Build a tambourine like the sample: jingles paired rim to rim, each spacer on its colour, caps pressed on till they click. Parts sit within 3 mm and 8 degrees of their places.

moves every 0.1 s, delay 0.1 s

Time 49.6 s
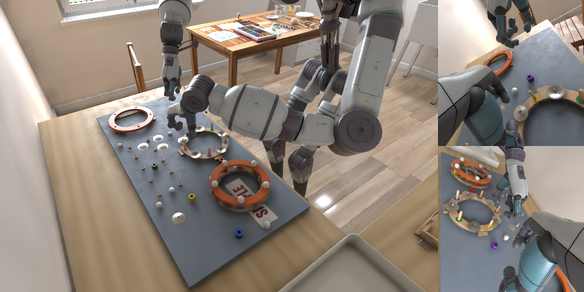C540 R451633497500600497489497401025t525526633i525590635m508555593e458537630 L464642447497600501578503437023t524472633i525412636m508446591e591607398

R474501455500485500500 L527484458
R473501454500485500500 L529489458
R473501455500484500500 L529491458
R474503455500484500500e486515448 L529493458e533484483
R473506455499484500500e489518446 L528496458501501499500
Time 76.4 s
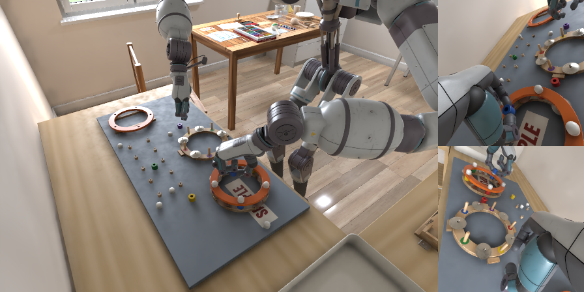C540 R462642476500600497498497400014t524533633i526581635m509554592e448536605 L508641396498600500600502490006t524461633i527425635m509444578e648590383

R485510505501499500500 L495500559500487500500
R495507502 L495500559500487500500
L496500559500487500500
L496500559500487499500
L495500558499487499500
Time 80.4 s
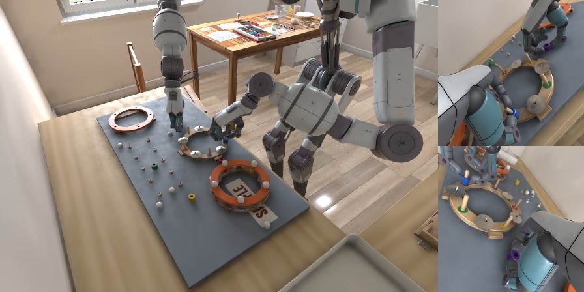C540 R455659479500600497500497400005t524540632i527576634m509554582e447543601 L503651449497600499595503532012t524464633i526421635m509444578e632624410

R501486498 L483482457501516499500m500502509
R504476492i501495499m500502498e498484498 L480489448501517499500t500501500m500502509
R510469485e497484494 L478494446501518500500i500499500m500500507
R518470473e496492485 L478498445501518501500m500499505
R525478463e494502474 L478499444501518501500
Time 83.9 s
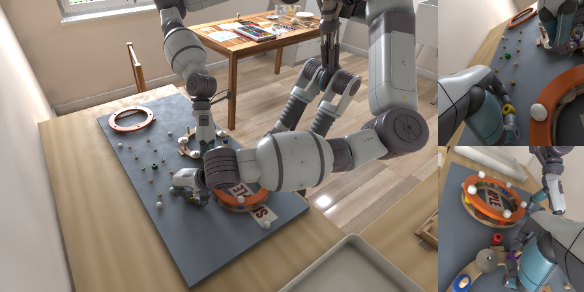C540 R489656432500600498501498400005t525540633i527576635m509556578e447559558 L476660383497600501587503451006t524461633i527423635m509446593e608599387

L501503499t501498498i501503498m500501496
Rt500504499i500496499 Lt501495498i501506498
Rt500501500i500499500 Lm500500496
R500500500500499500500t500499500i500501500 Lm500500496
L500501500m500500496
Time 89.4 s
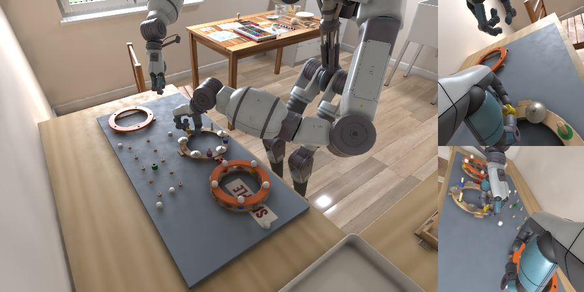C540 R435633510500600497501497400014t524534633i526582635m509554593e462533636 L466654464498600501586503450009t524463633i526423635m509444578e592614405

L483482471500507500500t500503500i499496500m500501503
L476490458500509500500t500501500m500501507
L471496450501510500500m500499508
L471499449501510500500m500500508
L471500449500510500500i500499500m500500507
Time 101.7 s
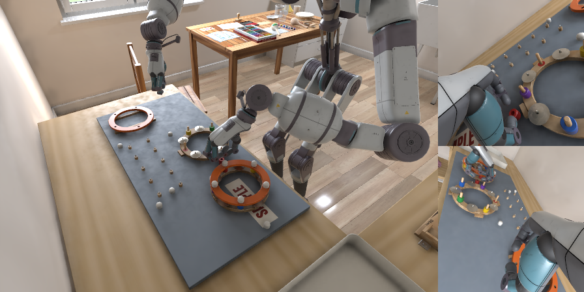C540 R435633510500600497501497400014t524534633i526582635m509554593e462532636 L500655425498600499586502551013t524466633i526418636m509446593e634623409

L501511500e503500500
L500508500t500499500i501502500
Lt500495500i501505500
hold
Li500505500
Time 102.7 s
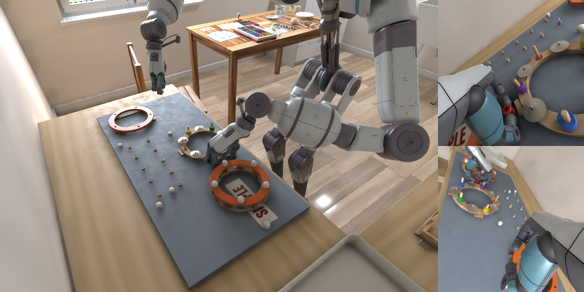C540 R435633510500600497501497400014t524534633i526582635m509554593e462533636 L500660424497600498586503551007t524462633i526423635m509446593e635624410

R500499500t500498500i500502500
R499496500500503500500t500495500i500505500e500495500 Lt501496499i501504499m500500496
R498493499500506500500 Lt500496499i500504499m500500496
R492490497500511500500 Lm500500496
R485491496500515500500 L500500500m500500496
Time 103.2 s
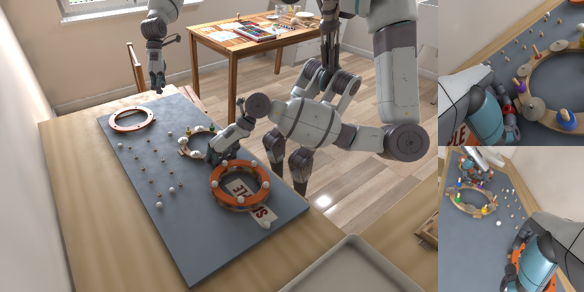C540 R435631510500600497497497400019t524530633i526586635m509554593e462531636 L500660424497600498586503551005t524461632i527424634m509446587e635624410

R478495495500518500500 L500497500t501496499i501504499m500500496
R475501494500520500500 L500493500i501505499m500500496
R474507494500521501500 L500487500500501500500
R476512494500521501500 L498482501500502500500t501495499m500499498
R479517495500520501500e493508488 L490472504500503500500
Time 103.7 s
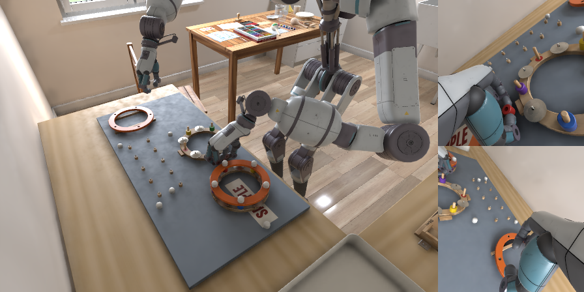C540 R424630507500600498465498406021t524530633i526587635m509554593e460531634 L500658425498600498586503550005t524461632i527425635m509447581e635624409

R484521496500520501500e493512487 L481465508500504500500
R489524498500519501500e495515490 L467467513500505500500m500498499
R493524499500518501500e496518492 L457476519500506499500
R496518500500514502500e498515495 L449485522500506499500
R499512500500509502500e499510497 L448493523500506500500
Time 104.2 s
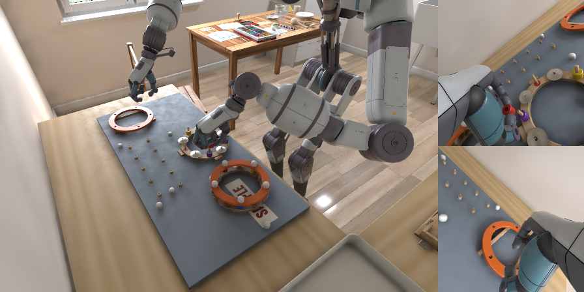C540 R417640505500600498436498423021t524530633i526587635m509554593e457537628 L488643430498600498590503544006t524461633i527425635m509444579e618623408

R500505500 L453500521500506501500
L462506517500505501500
R501501500500500500500 L477512510
L489514504500502501500
L498511501
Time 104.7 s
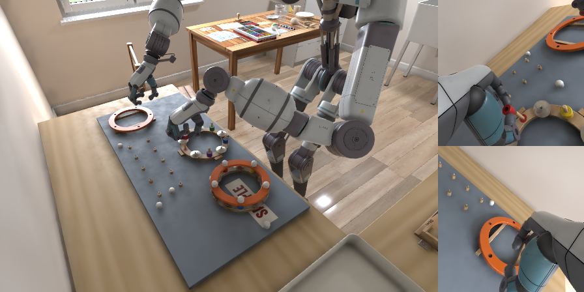C540 R416643505498600498430497429021t524530633i526587635m509554593e457539627 L466643439498600499593502536006t524461633i527425635m509444579e597624414

hold
hold
hold
hold
hold
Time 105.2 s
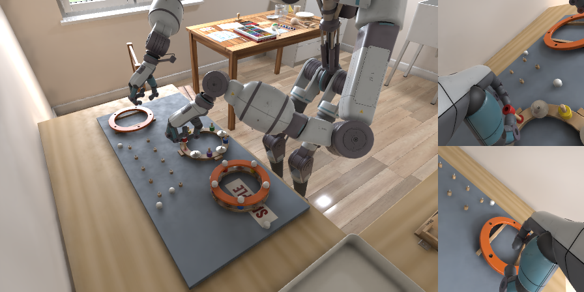C540 R416643505498600498430498429021t524530633i526587635m509554593e457539627 L466646439497600499594503535006t524461633i527425635m509444579e598624415

Rt500499502i499501503m500500501
Rt500493510i499510512m499501514
Rt501480519i500526519m498515539
Rt501466517i502534515m497550556
Rt499467509i505527506m498565546
Rt498478501m499553521
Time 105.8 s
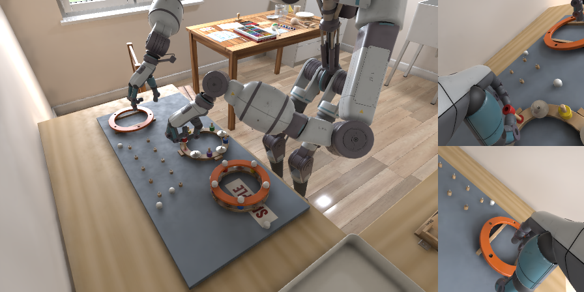C540 R416644505498600498430498429078t525503653i526619655m506583645e457539627 L466646439497600499594503535006t524461633i527425635m509444579e598624415

Rt497491499i503507499m500528502
Rt498495499m500515499
hold
Rt499506501i500496501m500496500 Lt501493498i501506498
R500502500t499511501i500492501m500489500 L500501500t502489496i502510496m500501501
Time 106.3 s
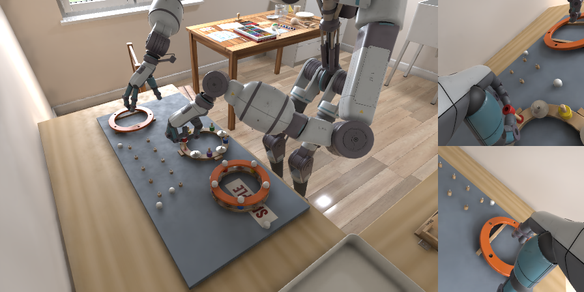C540 R416643505498600498430498429119t522486652i530630654m506629654e457539627 L466646439497600499594503535006t524461633i527425635m509444579e598624415

R500504500t499511501i500489501m500488500 L500502499t502487495i502513494
R500504500t500510500i500490500m500490500 L500503500t502486494i502514493
Rt500510500i500490500m500490500 L500503500m500500499
Rt500511500i500490500m500489500 L500504500
Rt500511500i500489500m500489500 L500505500
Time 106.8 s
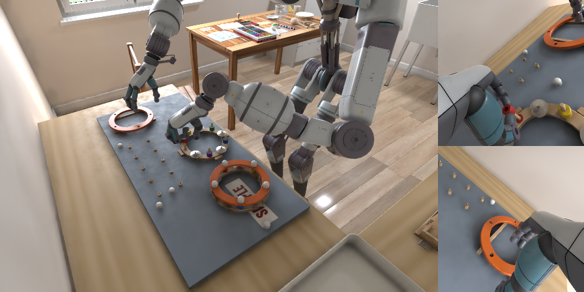C540 R416645505498600498430498429088t521504653i529613655m506611654e457540627 L466647439497600499594503535005t525460633i527425635m509445579e598625415

Rt500511500i500489500m500489500 L500508500
Rt500509500i500490500m500495500 L500512500e503501500
Rt500503500i500496500m500496500 L500516500e504502500
Rt500502500i500497500 L500517500
L500514500
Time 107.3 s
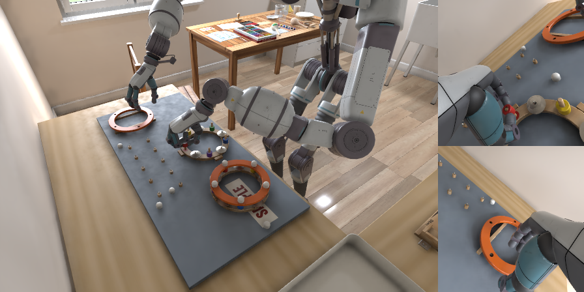C540 R416645505498600498430498429063t521516653i529600655m506599654e457540627 L466653439498600499594503535005t524460633i527425635m509445579e599625415

Rt500507499i500494499m500497499 L500509500
Rt500501500i500499500m500500501
Rm500501500
L500500500
hold
R500501500t500502500i500498500m500498500
R501504499t500505500i500494500m500494500
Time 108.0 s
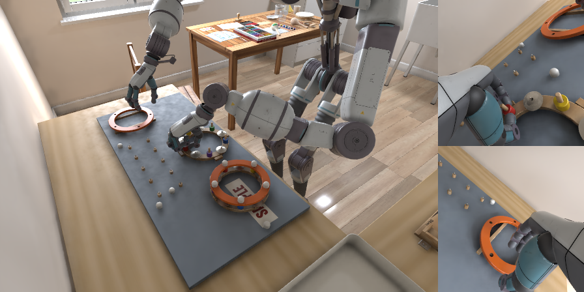C540 R416645505498600498430498429060t521518653i529597655m506599654e457540627 L466656439497600499594503535004t525460633i527425635m509445579e600626416

R502509498t500509500i500491500m500491500
R502514498t500510500i501494500m500490500
R501516499t500504500i501494500m500496500
R501515500t500503500m500496500
R500511500m500499500
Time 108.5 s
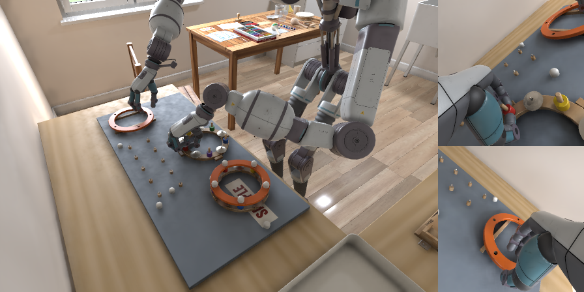C540 R417650505498600499430498429040t521528653i530589655m506588654e456543625 L466656439497600499594503535004t525460633i527425635m509445579e600626416

R500508500t501508499i499494499m500497500
R500507500t500502500i499500500m500499500
Ri500501500
hold
hold
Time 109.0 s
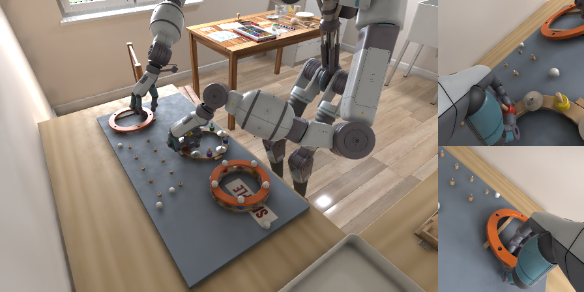C540 R417654505498600498430498429034t522531653i529585655m506586654e456545624 L466656439497600499594503535005t525460633i527425635m509445579e600626416

Rt500503500i500496500m500497500
Rt500505500i500495500m500496500
Rt500505500i500495500m500496500
Rt500504500i500494500m500496500
Rt500504500i500494500m500496500
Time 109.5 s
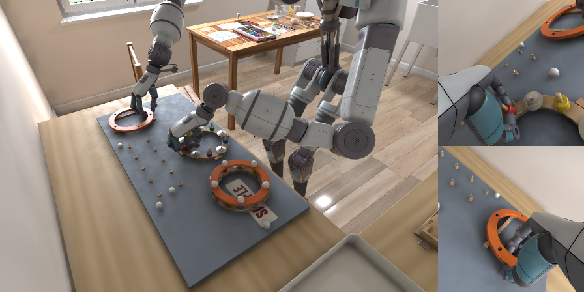C540 R417654505498600498430498429026t522535653i530581655m506582654e456545624 L466656439497600499594503535005t524460633i527425635m509445579e600626416

Rt500499500i500494500m500496500
Rt500499500i500499500m500496501
Rm500496500
Rm500495500
Rt500505499i500495499m500498499
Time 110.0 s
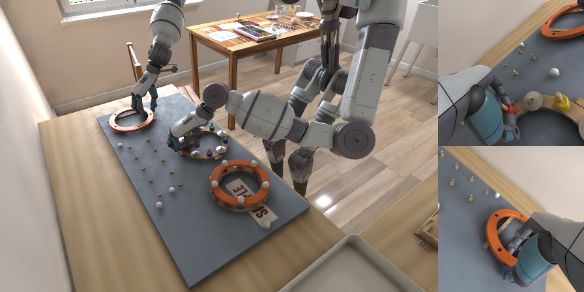C540 R417654505498600498430498429023t521534654i530578655m506576655e456545624 L466656439497600499594503535005t524460633i527425635m509445579e600626416

Rt501514496i500490497m500496498
Rt502523493i499485495m500494497
Rt502525493i499484495m500493497
Rt501517496i500489497m500495498
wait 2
R500498500e499496499 Lt502490496i502510495
R500495500 Lt501497499i501504499
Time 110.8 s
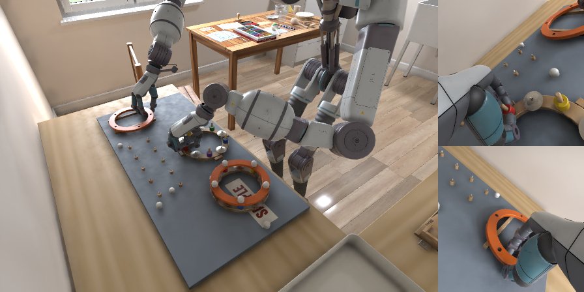C540 R417654505498600498430498429019t521536653i530576655m506575654e456545624 L466656439497600499594503535005t524460633i527425635m509445579e600626416

R500490500498500502500 L500500500500501500500t500501500i500499500
R501488501497500503500 L500499500
R501488501 L501493500t500501500
R501488499499498501500t502517495i499488496 L501484500500501500500i500499500
R503486498499496500500t502520494i499486495m500493497 L505471495500505500500t500503500i499497500
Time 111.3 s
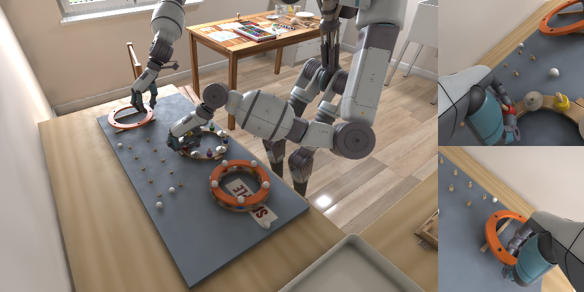C540 R417649505496600496430494429019t521536653i530576655m506576655e457544627 L466655439497600499594503534007t524462633i527424636m509445579e600626416

R508483496500494500500t502522493i499485495 L511462489500510500500t500501499i500499499
R516480491500491500500t502523493i500484494m501492497 L522461479500515500500t500504500i499496499m500500501
R526480486500488500500e499488500 L532468471501518499500m500501507e533469459
R534484482500486500500e497489497 L540477464501519499500t500502500m500502509e544466457
R541487478500484500500e496492494 L542482460501519500500m500502509
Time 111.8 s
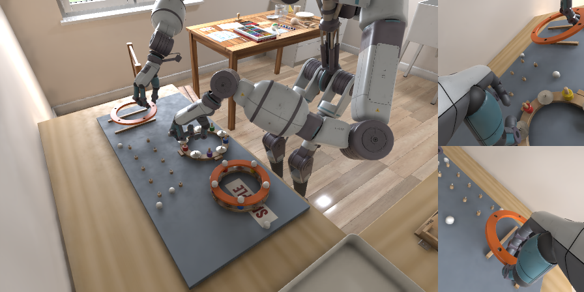C540 R423641501496600495440493421018t521537653i530576655m506576655e458539628 L474639432497600498599503515013t524465633i526419635m509445581e607617403

R545493477500483500500e494495489 L544490460501519499500m500500507
R546494476500483500500e492494485 L543491459502519500500m500499505
R546496475500483499500 L544495460502519499500
R547499475500483499500 L544498459501519499500
R546499475499482499500 L541498461501518500500
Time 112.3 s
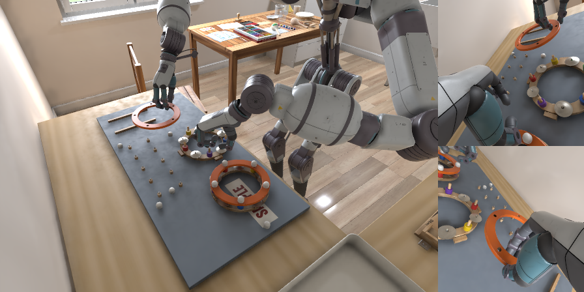C540 R446637490497600494465493406018t521537653i530575655m507576655e454536622 L496633413497600499598503481013t524466633i526418635m509446592e633599386

R546500476500482499500e489496473 L538499465501516500500
R546499476500483499500e488493469 L529500473501512499500
R545500476500484499500e488494467 L518500482501508499500
R540501479499485499500e490496469 L508502491
R534501482499487499500t504523493m500491496
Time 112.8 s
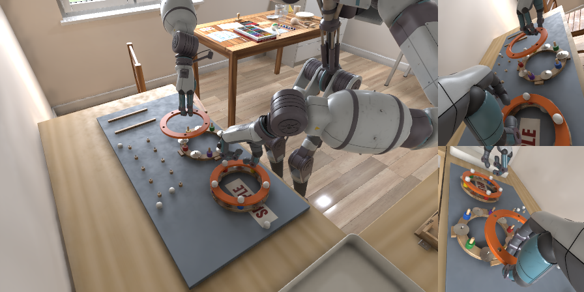C540 R470637478499600494495494400018t521537653i530575655m507576655e449535608 L512632397497600500591503458014t524466633i526418635m509446592e648586381

R526504486500489500500
R518508491500492500500
R509509496 L501500500
R503508499
R500506500
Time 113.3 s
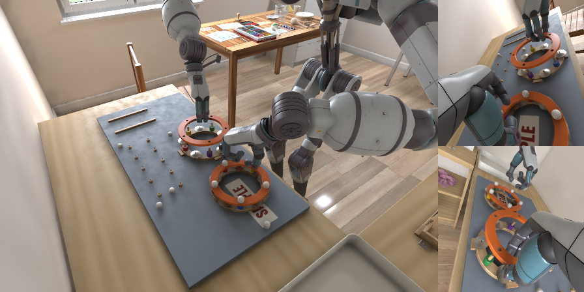C540 R482640471500600494512494401018t522537653i531575655m506576655e446535597 L513633397497600501590503457014t524466633i526418635m509446592e649586381

R500504500
hold
L500500500
R500500500
hold
hold
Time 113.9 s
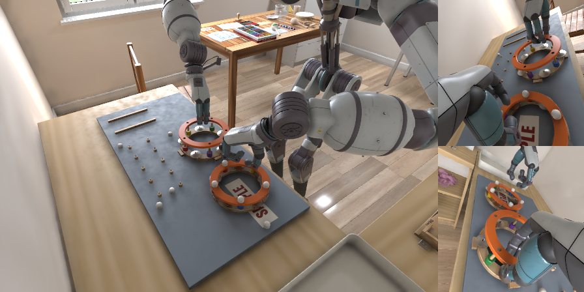C540 R482642471501600493512493401018t522537653i531576655m506576655e446536597 L513633397497600501590503457014t524466633i526418635m509446592e649586381

R500501500
R500503501
R500505501500501501500
R500506500
R500506500500500500500
R500505500
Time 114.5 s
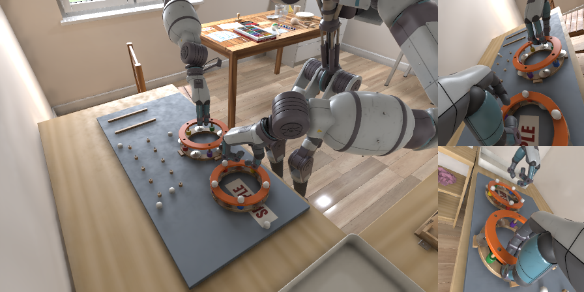C540 R482643471500600494511494401018t522537653i531576655m506576655e446539597 L513633397497600501590503457014t524466633i526418635m509446592e649586381

R500505500501500500500
R500505499
R500507499502500500500
R500508499502500500500
R500507500502500501500
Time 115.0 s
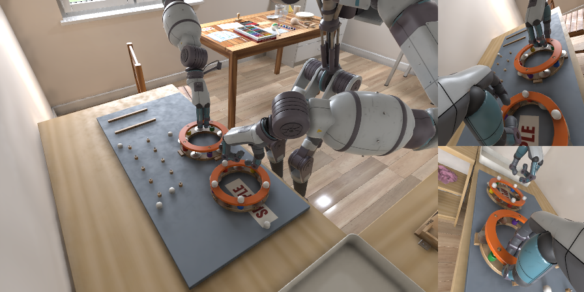C540 R482646471500600495511496401018t522537653i531576655m506576655e446540595 L513633397497600501590503457014t524466633i526418635m509446592e649586381

R500505500
hold
R500501500
hold
hold
